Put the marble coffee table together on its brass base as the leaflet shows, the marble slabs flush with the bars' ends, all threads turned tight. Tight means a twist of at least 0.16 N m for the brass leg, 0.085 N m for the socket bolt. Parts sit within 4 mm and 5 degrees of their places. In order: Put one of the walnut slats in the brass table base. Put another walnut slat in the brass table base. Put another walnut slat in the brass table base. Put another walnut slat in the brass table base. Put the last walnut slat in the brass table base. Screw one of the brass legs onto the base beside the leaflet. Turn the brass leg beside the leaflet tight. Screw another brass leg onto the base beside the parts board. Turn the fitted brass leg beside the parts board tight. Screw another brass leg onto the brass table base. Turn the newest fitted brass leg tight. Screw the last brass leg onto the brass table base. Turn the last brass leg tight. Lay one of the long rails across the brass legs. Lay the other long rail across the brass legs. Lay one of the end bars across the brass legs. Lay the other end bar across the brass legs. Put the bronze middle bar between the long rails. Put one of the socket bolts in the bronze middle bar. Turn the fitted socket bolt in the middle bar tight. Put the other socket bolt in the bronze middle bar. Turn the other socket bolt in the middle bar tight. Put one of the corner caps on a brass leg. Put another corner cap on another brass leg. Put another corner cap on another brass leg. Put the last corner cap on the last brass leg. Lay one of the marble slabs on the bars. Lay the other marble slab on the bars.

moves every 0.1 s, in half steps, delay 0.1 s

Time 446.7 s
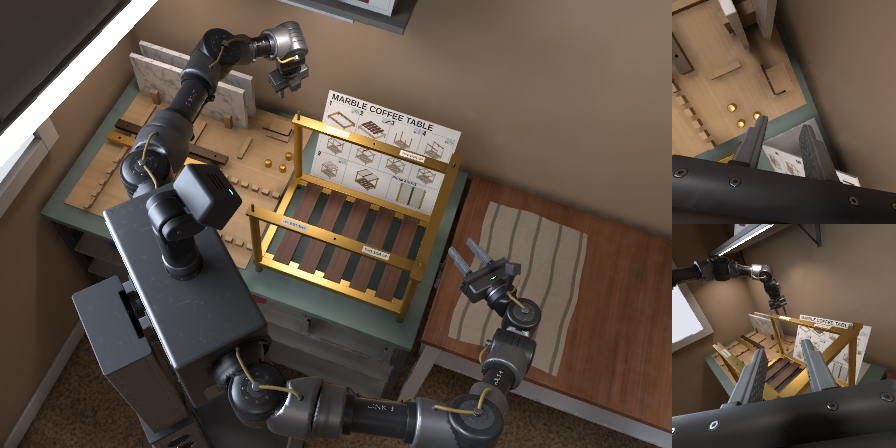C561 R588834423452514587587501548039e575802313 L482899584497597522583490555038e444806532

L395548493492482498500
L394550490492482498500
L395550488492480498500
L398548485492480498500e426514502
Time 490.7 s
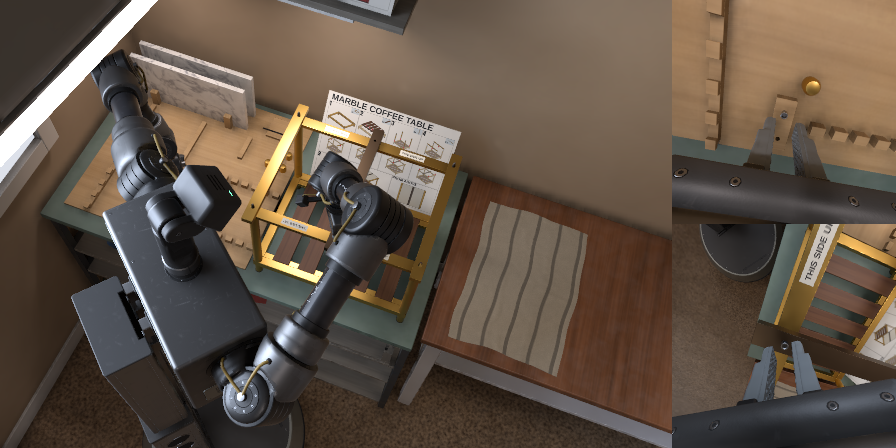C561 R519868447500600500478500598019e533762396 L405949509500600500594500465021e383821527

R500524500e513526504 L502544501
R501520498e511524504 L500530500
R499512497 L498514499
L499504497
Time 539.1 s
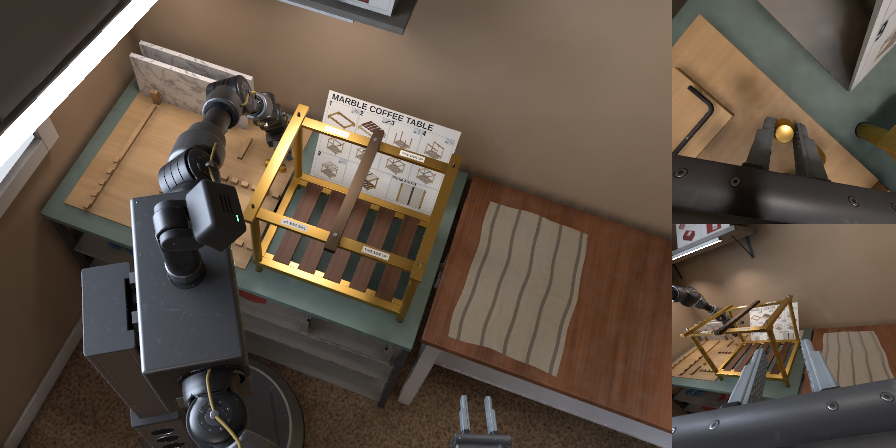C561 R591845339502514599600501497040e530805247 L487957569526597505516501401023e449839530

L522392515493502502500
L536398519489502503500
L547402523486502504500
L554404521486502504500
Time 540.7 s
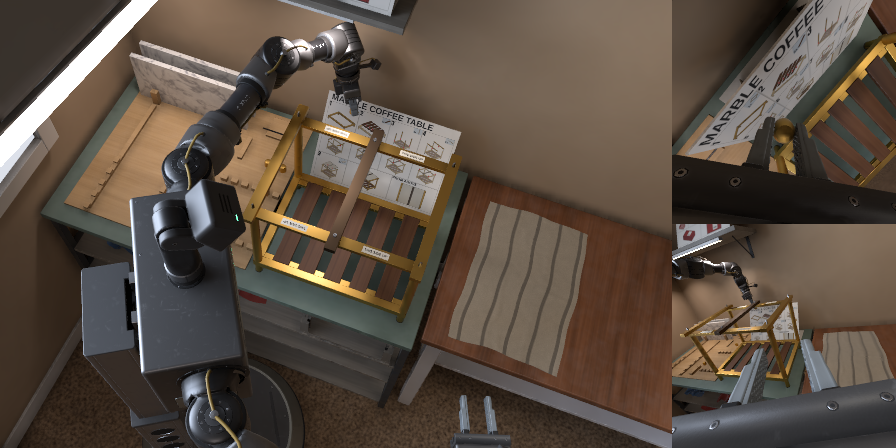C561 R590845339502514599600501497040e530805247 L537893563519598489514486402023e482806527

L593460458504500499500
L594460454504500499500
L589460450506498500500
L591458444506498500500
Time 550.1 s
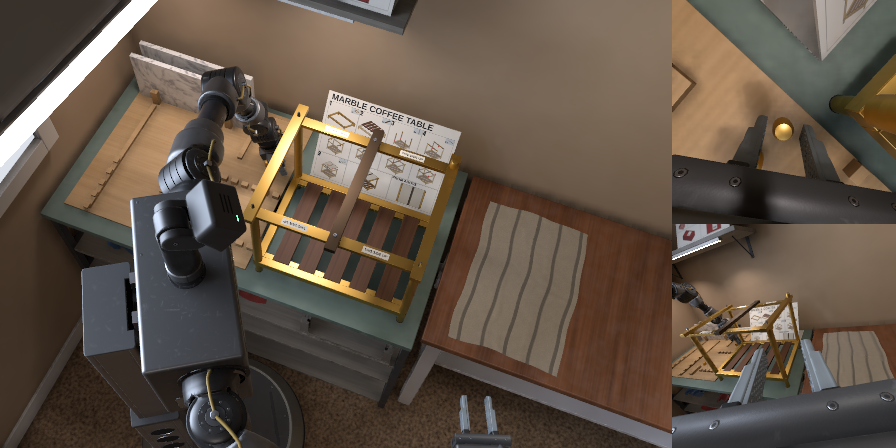C561 R591845339502514599600501497040e530805247 L482960556526597504516500401039e447836531

hold
L500500500500498500462
hold
hold
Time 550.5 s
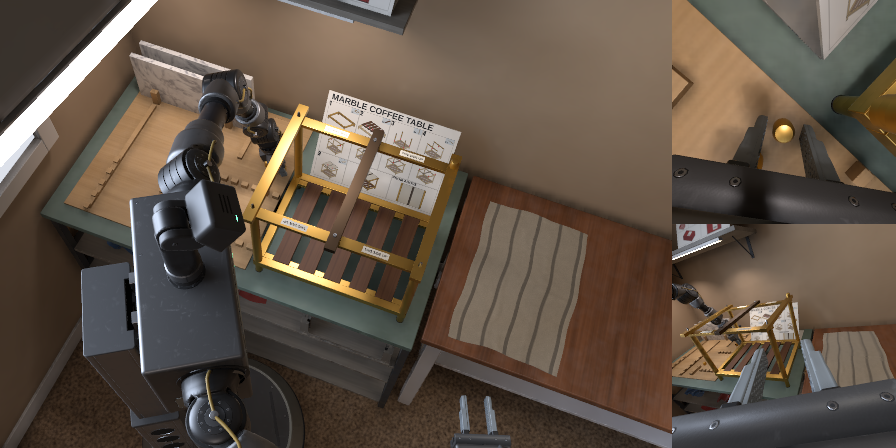C561 R590845339502514599600501497040e530805247 L482961556526597504517500401033e448837531

hold
hold
hold
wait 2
L498474499
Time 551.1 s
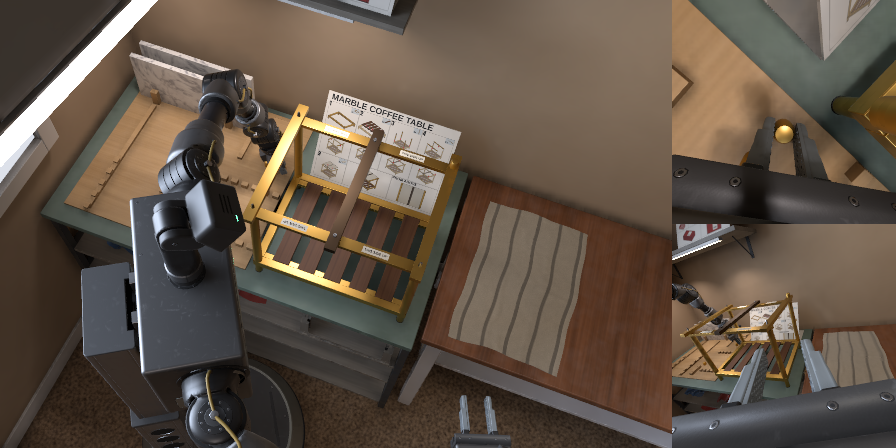C561 R590845339502514599600501497040e530805247 L482961556526597504517500401023e448837531

L500444500
L508412509499502497500
L518398516495506494500
L534394533492510491500
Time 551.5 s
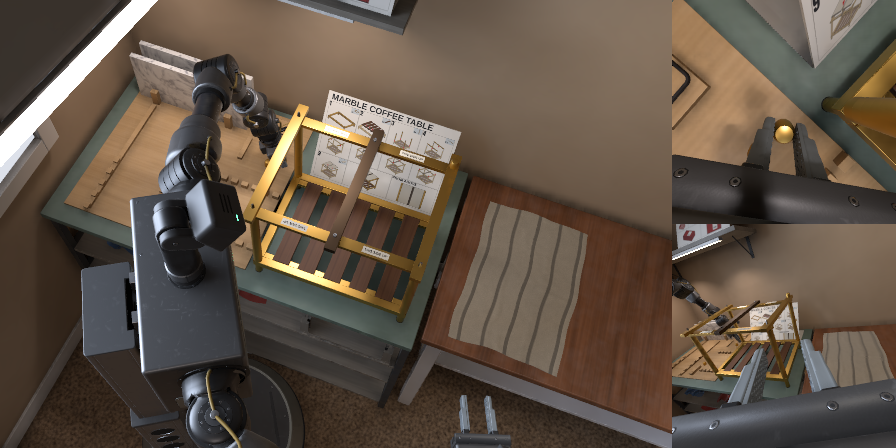C561 R590845339502514599600501497040e530805247 L483949557527596504516499401023e443828534

L551404545489514488500
L562410551488516484500
L567412548487516481500
L568408538489516482500
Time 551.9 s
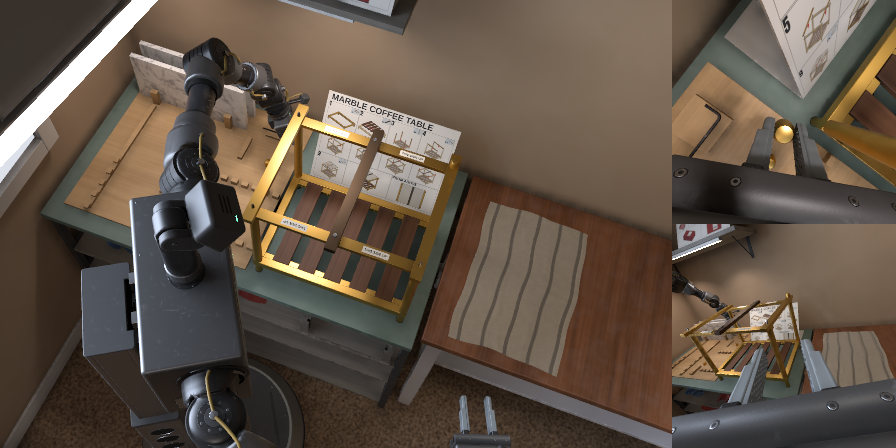C561 R591845339502514599600501497040e530805247 L494927567537593492505490401023e439817537

L571406528489516482500
L572402516491514482500
L574404504493514483500
L575402494493514483500
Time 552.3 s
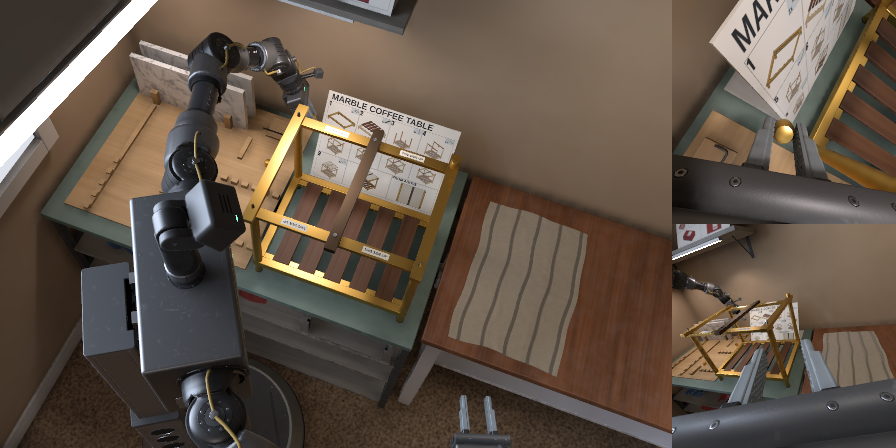C561 R590845339502514599600501497040e530805247 L509908571547587482493484402023e443813537

L574406485493514483500
L573408474495514482500
L571410466495514482500
L571410455497512484500
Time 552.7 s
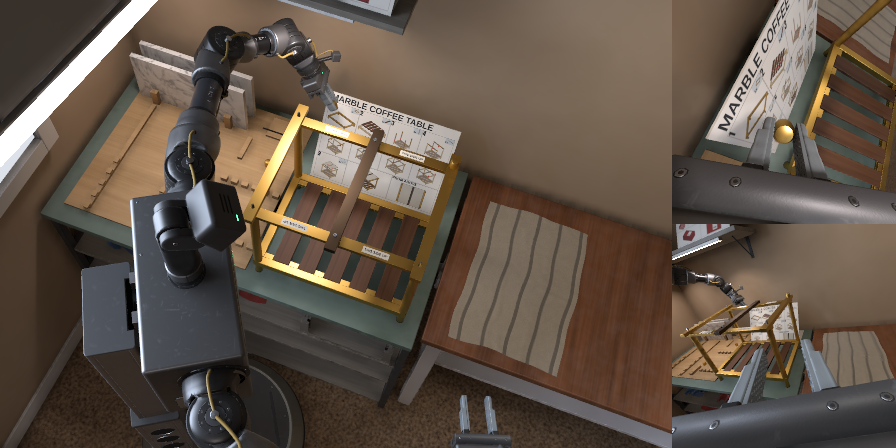C561 R591845339502514599600501497040e530805247 L522891567554581475482482403023e446809537

L570412449497512484500
L566418441498512485500e498472499
L564422434498512485500
L563426425498514485500
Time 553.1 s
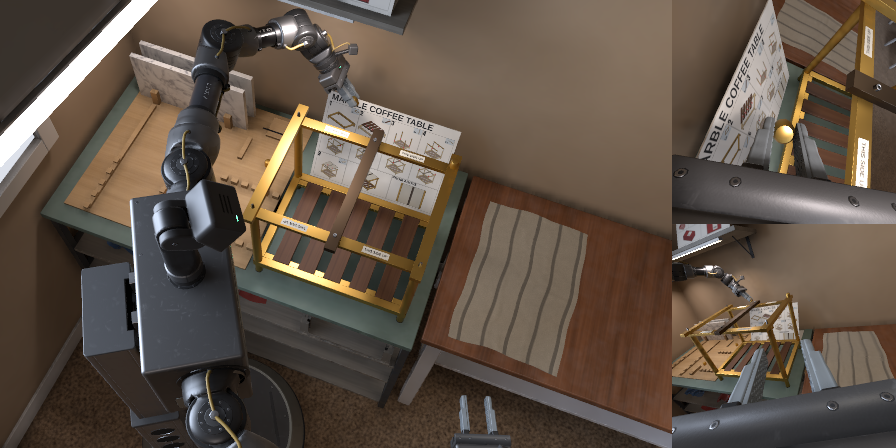C561 R591845339502514599600501497040e530805247 L538872554560573468471483406023e446803537

L556434419500514487500
L553444410502512488500
L551454403504512489500
L545466395503514490500
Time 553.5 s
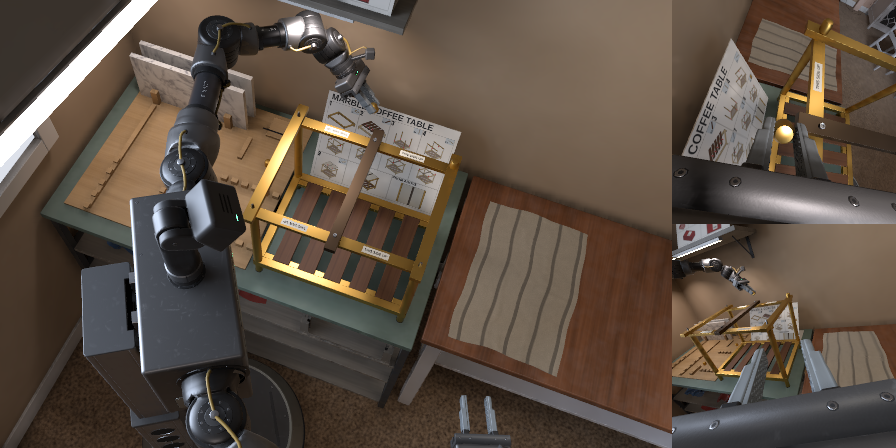C561 R590845339502514599600501497040e530805247 L548862539563569464463486408023e446801537

L541474393504514495500
L538484390507514498500
L535490387508514500500
L531496386510514503500e546484493
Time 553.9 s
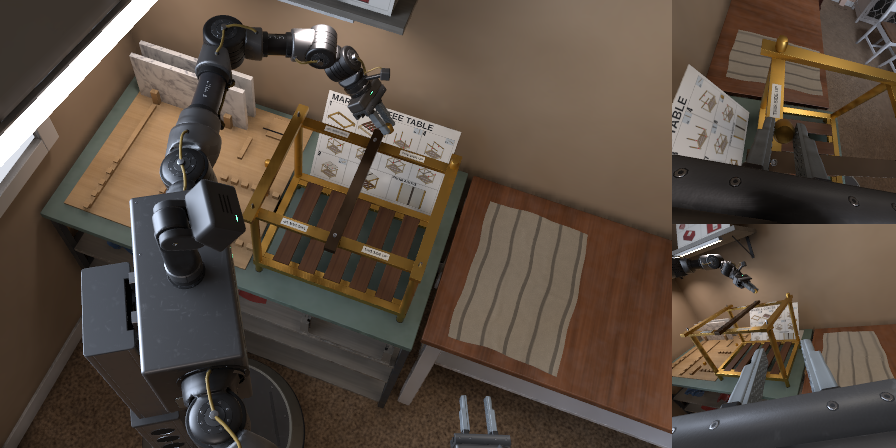C561 R590845339502514599600501497040e530805247 L556857517561568461454491412023e450800537

L529496386511514505500
L527496387512514508500
L525498386514514510500
L524500388515516513500
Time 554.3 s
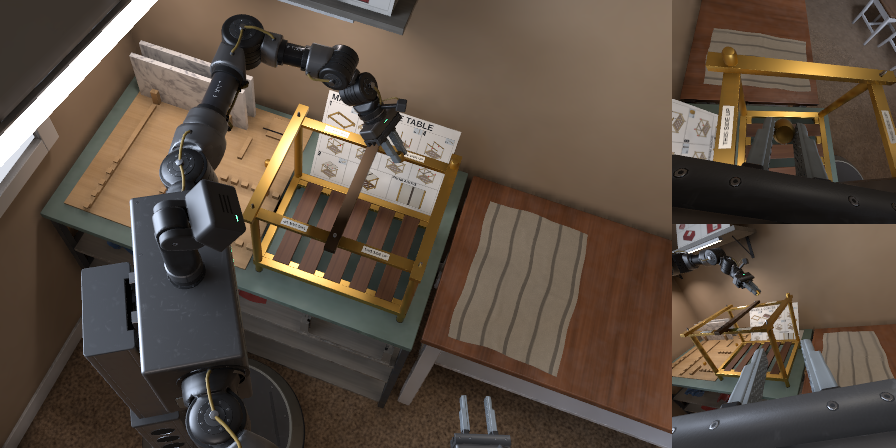C561 R590845339502514599600501497040e530805247 L562856491553575461445496417023e465796534

L523500386516516515500
L522500388516514515500e603462450
L521500385516514515500e607458439
L519502384518516516500
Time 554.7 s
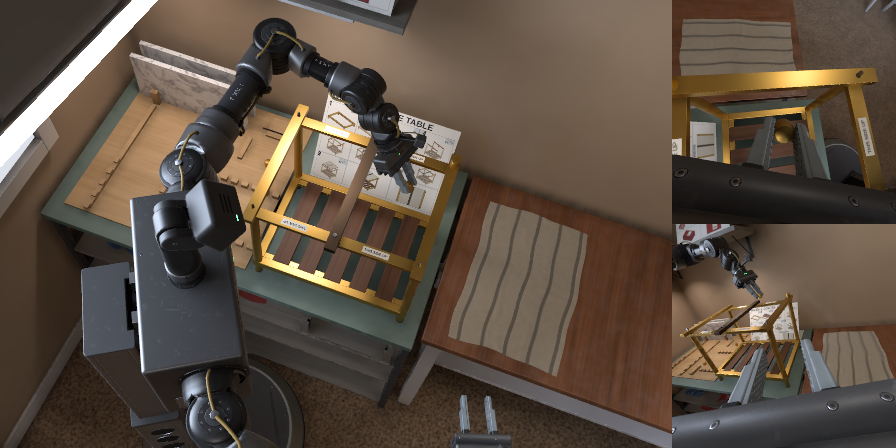C561 R591845339502514599600501497040e530805247 L566857471543583464437499422023e480792527

L516504388518516516500
L516506388518514516500
L515506390517514518500
L516508388517514518500
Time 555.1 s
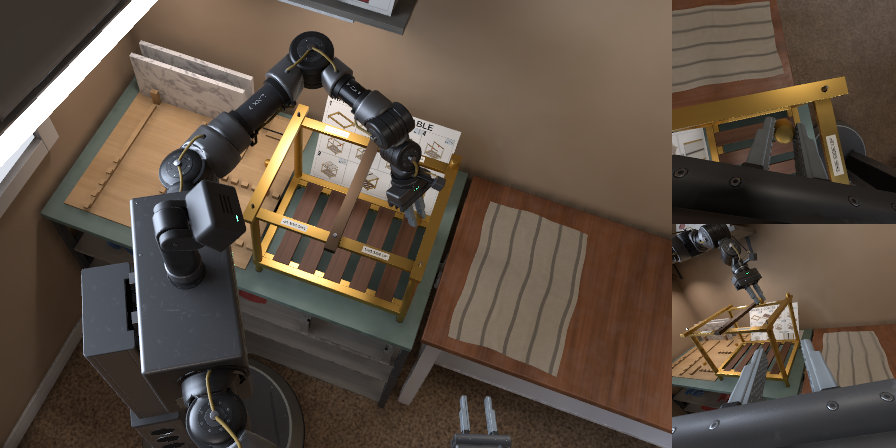C561 R590845339503514599600501497040e530805247 L570858448529591472429500429023e502784511

L514510393518514516500
L510524419514510510500e561492406
L507534452508506507500e537506440
L501528484e516510476
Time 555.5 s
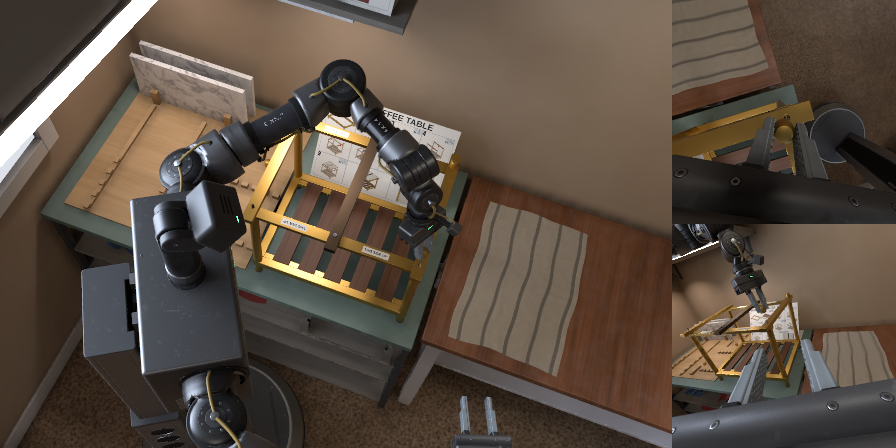C561 R591845338503513599600501497040e530805247 L573862428517597481423500436023e520781486

hold
hold
hold
hold
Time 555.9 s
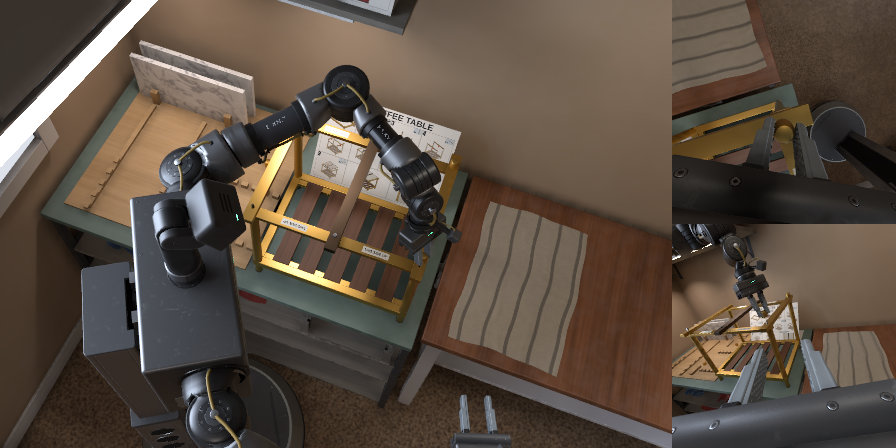C561 R590844340502514599600501497040e530805247 L573864428516597480423500436023e521782485

hold
L501508496498502499500
L501514498496502499500
L500518500
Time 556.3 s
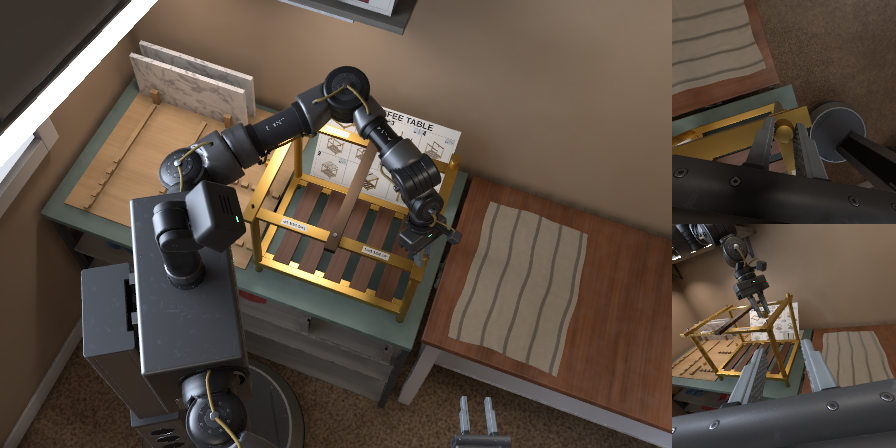C561 R591845339502514599600501497040e530805247 L573866427517596479423500436023e521783486

L500516500
L498518499498502499500
L499520497
L500520500
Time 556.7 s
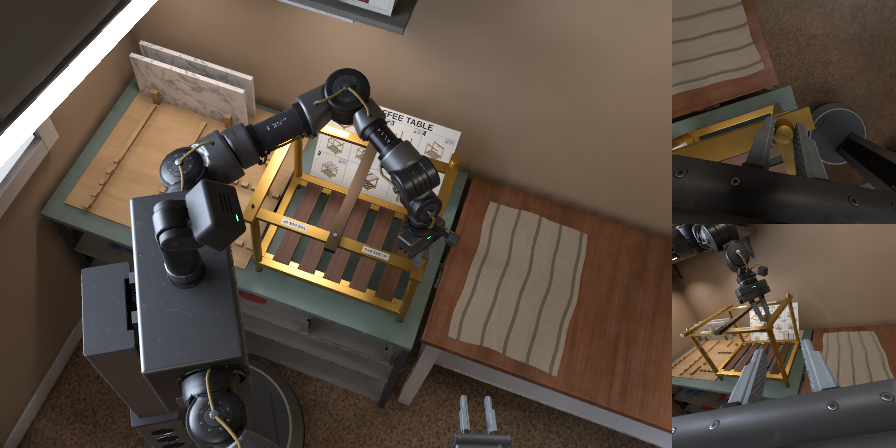C561 R590845339502514599600501497040e530805247 L573869427517596478422499437023e521785486

L501516498
L501510498
hold
hold
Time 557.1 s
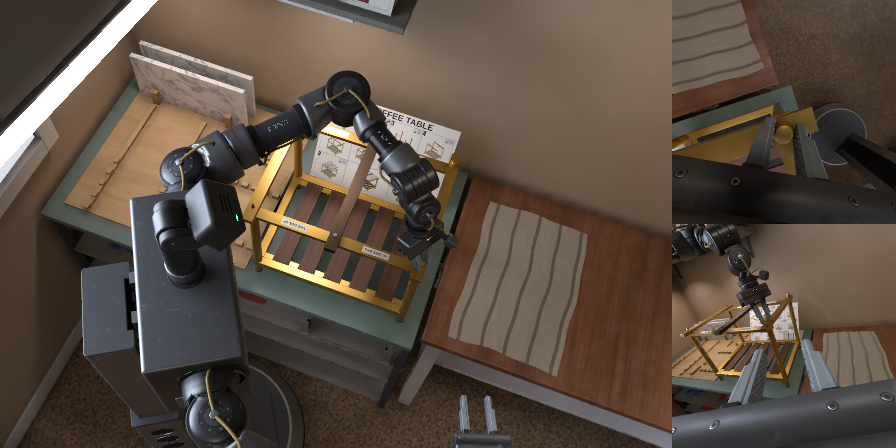C561 R590844339502514599600501497040e530805247 L573871428517596478422499437023e521787486

L501502498500500500513
hold
hold
hold
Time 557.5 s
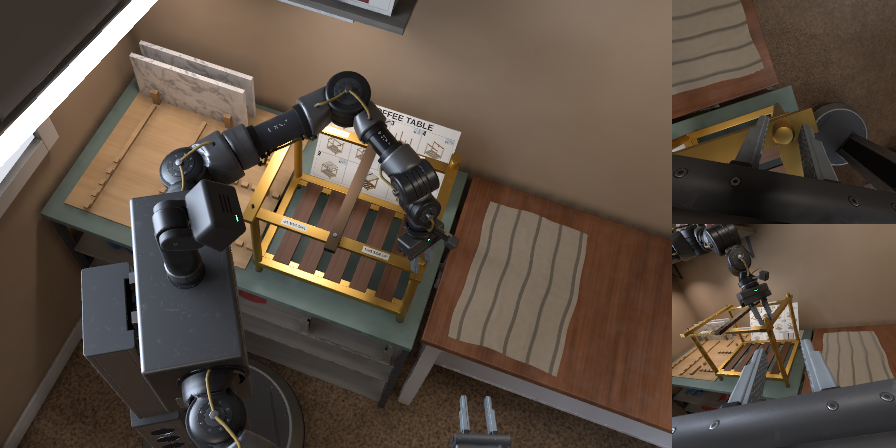C561 R591845339502514599600501497040e530805247 L573872427517596478422499437036e522787486

L497488501
L494468505
L494452505
L497446503
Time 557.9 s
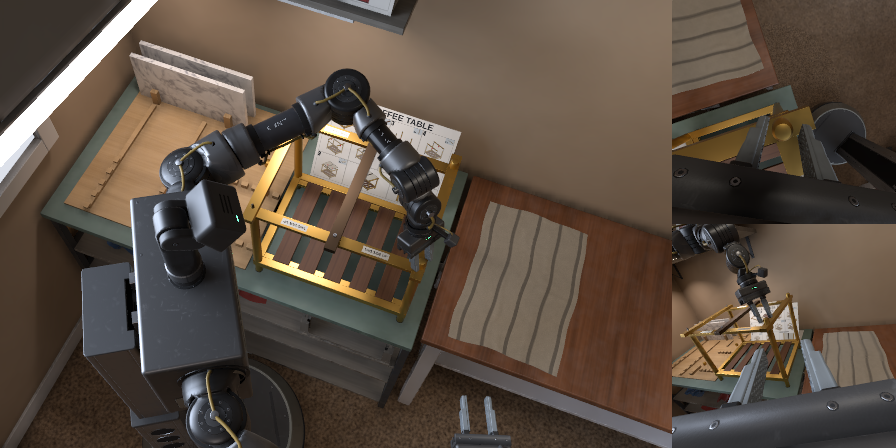C561 R591845339502514599600501497040e530805247 L572866428517596478422500437036e520784487

L499458502
L500476500
hold
L500500500
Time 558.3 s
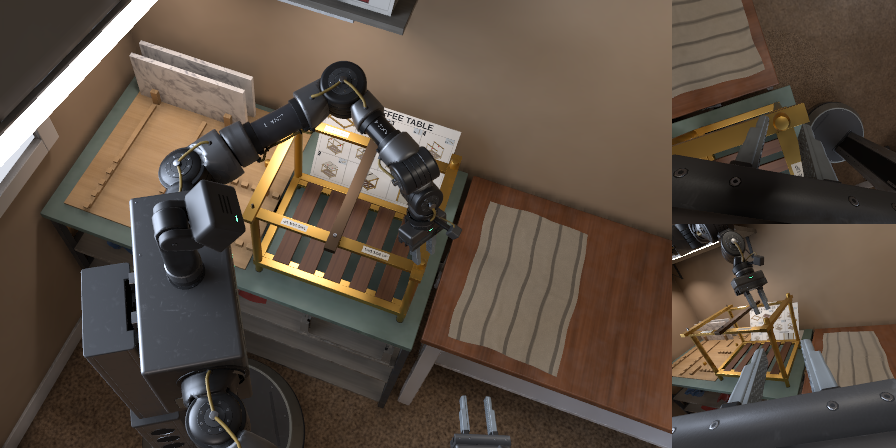C561 R590845339502514599600501497040e530805247 L572861428517596478422499437036e519781487

hold
hold
hold
B499500497
B497500488
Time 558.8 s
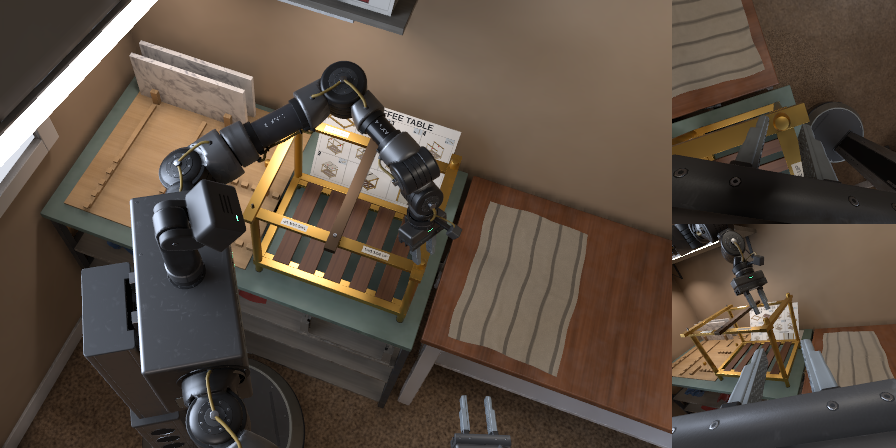C561 R590845339502514599600501497040e530805247 L572861428517596478422499437036e519781487

B493500475
R497500495 L499498496 B490500462
B486501450
R494498492 L496496492 B484501440
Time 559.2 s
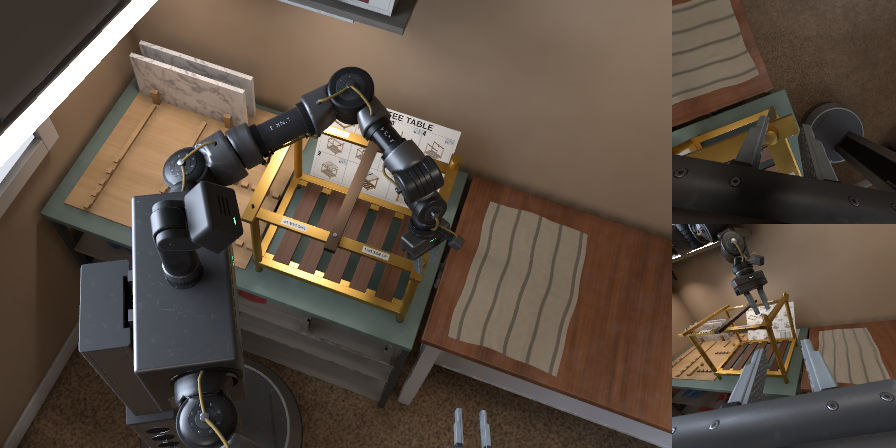C561 R584845327510514599599501490040e513805237 L573861417515596477418499443036e526781477

R495498494 B481501432
B479501426
R497498501 L497500501 B478502422
L497500501 B478502419
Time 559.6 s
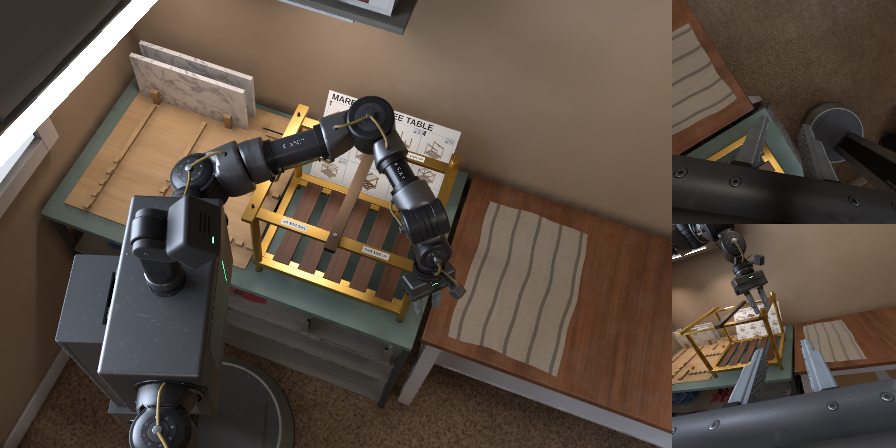C561 R567845300527514595596501473040e485805226 L571861390511596475409499458036e535781461

B478502420
B479502424
B480501430
B482501436
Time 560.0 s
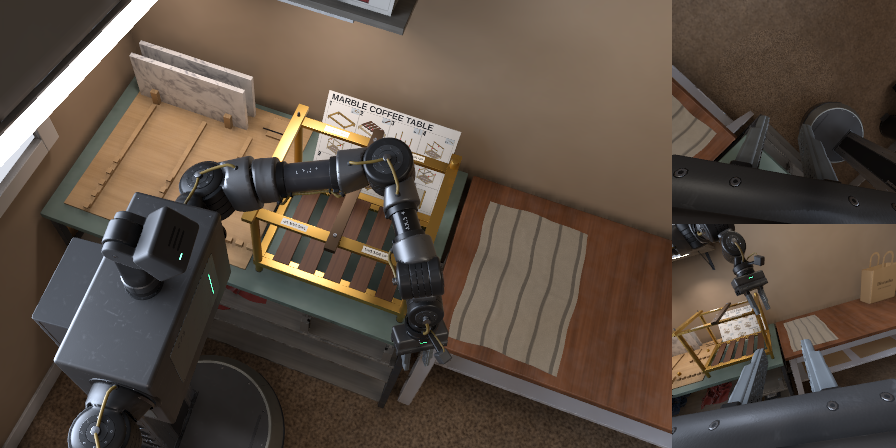C561 R536845270548513587587501451040e440805217 L562861357505596473402499481036e543781435

B485501445
L503500505 B488501455
B491501468
R506502502 B494500480
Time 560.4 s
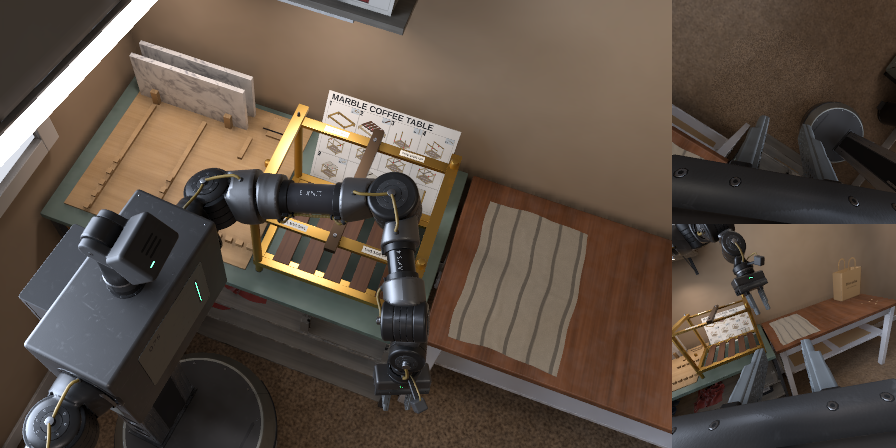C561 R509844254563513577577501437040e403805218 L549861335500596472400500498036e544781413

L505502504 B496500493
R506500506 B491500504
L503500505 B479500513
R498496506 B465500522
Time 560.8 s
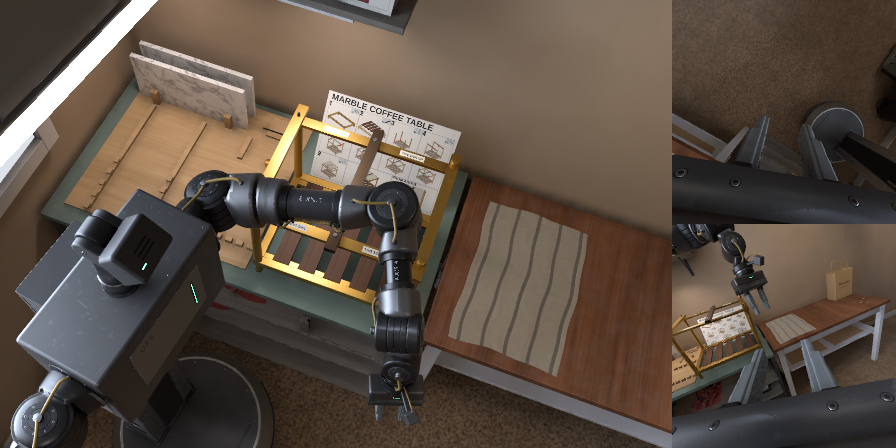C561 R505845253564514575576501435040e400805219 L547861333499596473400499500036e543781413

R489492507 L489492509 B453499530
B444498535
B437498538
L494496505500498500500 B434498538
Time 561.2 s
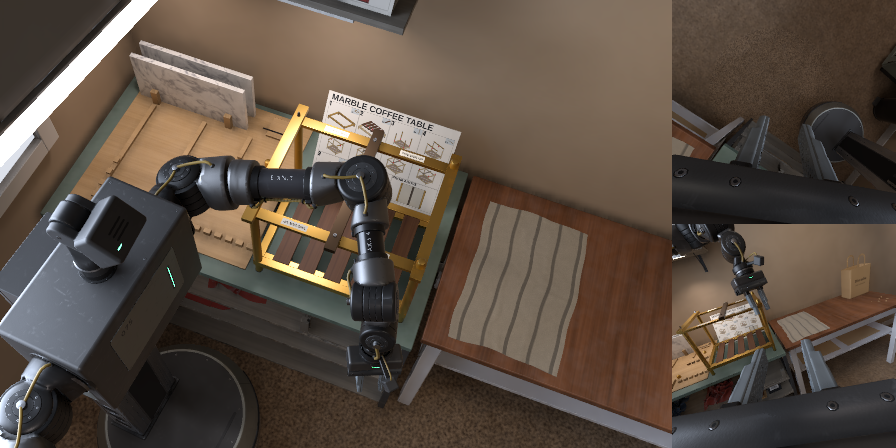C561 R499845268558514580581501441040e396805227 L535861352501596473400499493036e524781431

R500500500 B437498537
B441498536
B447498531
B457499525
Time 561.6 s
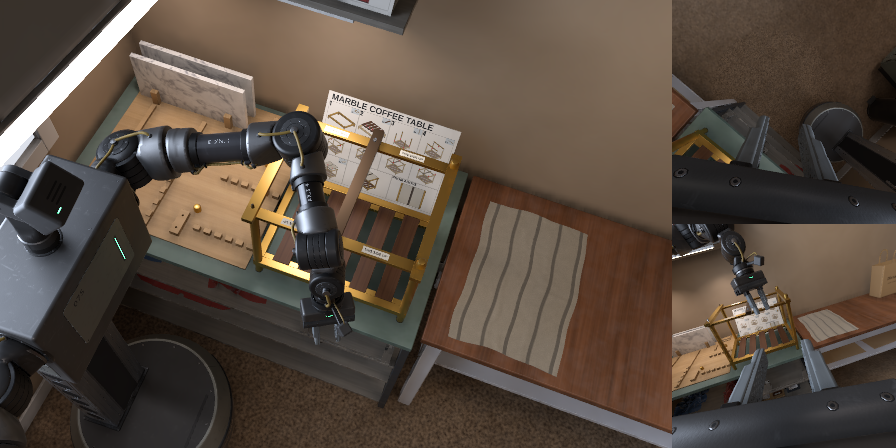C561 R484844293548514586587501451040e387805240 L510861380505596473402499480036e487781458

B470499516
R501502496 L503502497 B484500509
B496500507
L511506493 B504500515
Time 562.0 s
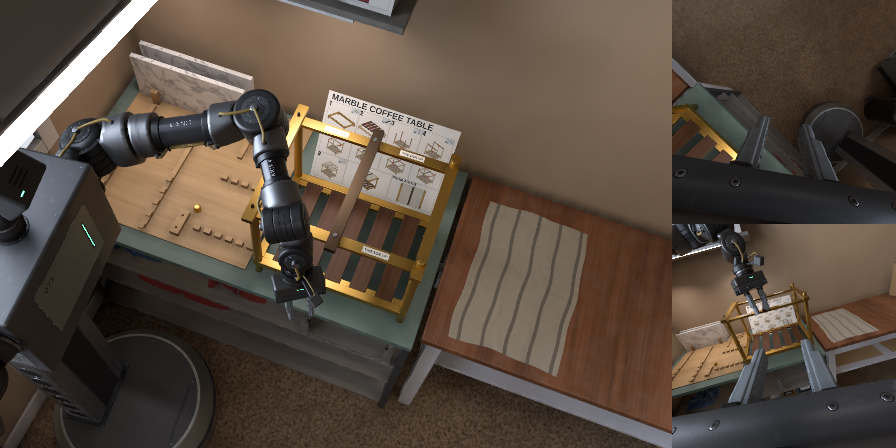C561 R477844302545514588589500455040e385805243 L498860390506596473403500475036e477781465

R511506497 B509500532
R506500506 L505502506 B513500549
B516501561
L500500513 B518501567
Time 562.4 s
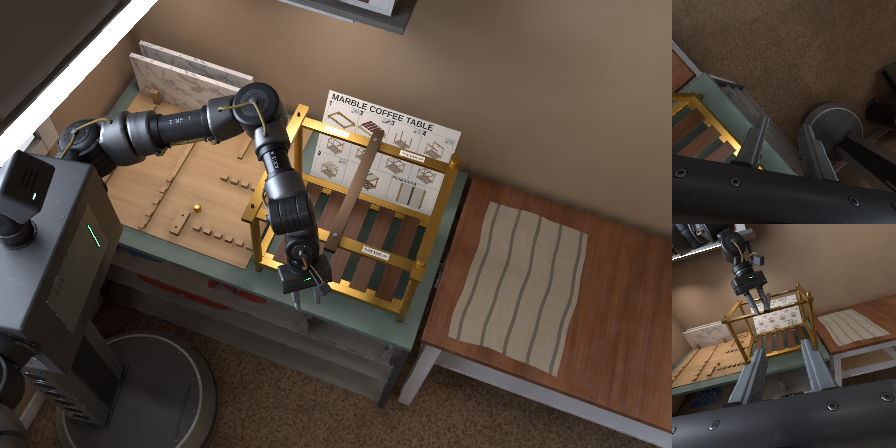C561 R490845310537513592593501463040e401805245 L503861399508596474405499467036e475781474

R502500507 L500500506 B519501570
L500500500 B518501569
B517501565
B515501555
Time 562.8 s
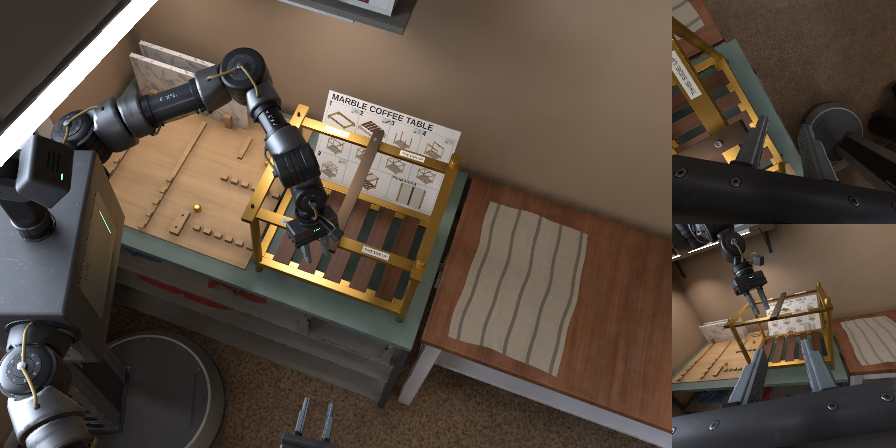C561 R512845339518514597598501482040e438805257 L508861430513596476414499449036e465781496

B511500541
L498498499 B506500524
R495498494 L497498495
R495498488 L497498489
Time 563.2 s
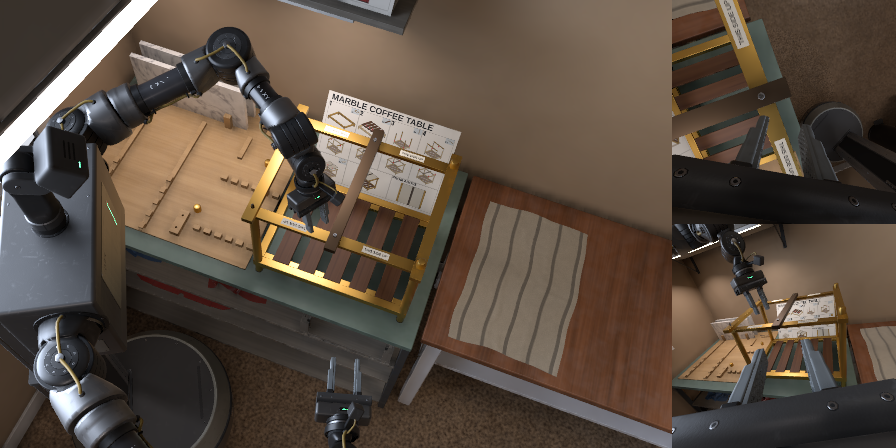C561 R524845359506514599600501494040e460805268 L508861449516596477421499439036e457781508

hold
L499498497
R501500504
hold
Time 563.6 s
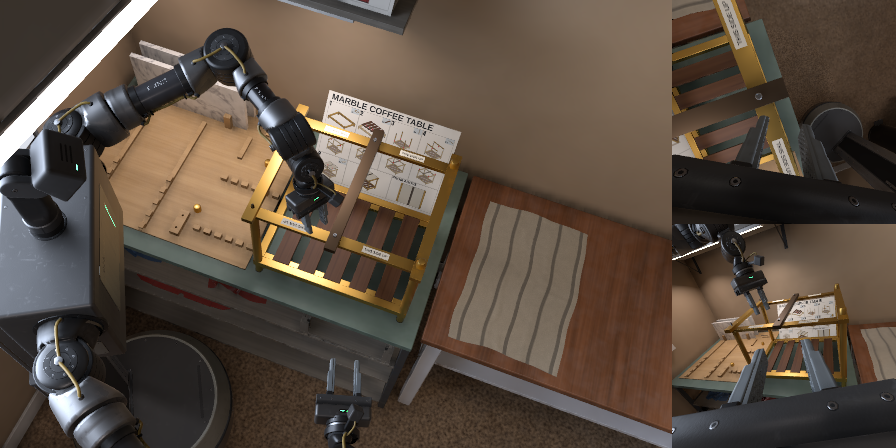C561 R523845357506513599600501494040e460805268 L508861447516596478421499439036e457781508

hold
hold
hold
hold
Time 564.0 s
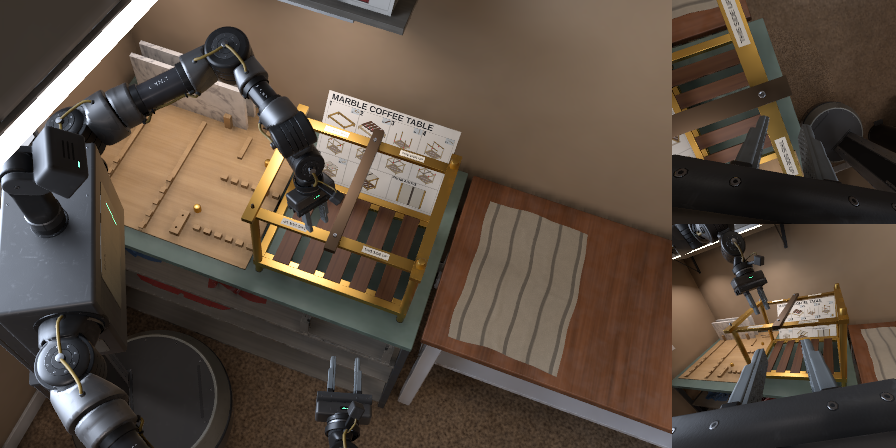C561 R523845359506514599600501494040e460805268 L508861448516596478421499439036e457781508

L485498521500492500503
L469496545497484501500
L450492568497474501500
L437490581497468503500
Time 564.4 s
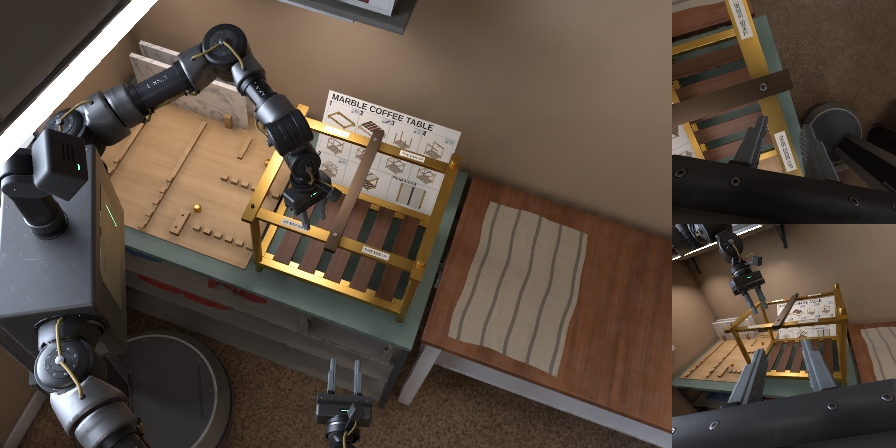C561 R523845358506514599600501494040e460805268 L504860453517596478426498433039e452781516

L432490586497464503500
L434492586495464503500
L435494587497464501500
L434498591497464501500e419500573
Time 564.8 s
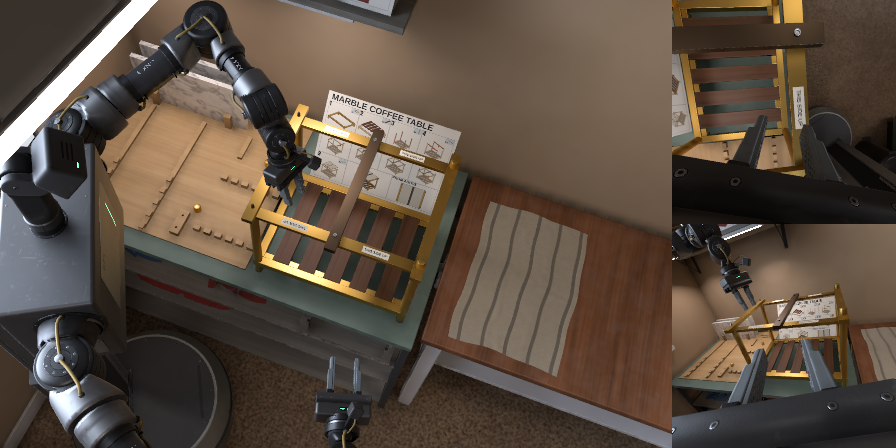C561 R523845358506514599600501494040e460805268 L491858470521596480444495417039e438782534

L436502593497464501500
L436506593497462503500
L437512594497460503500
L442520593499458502500
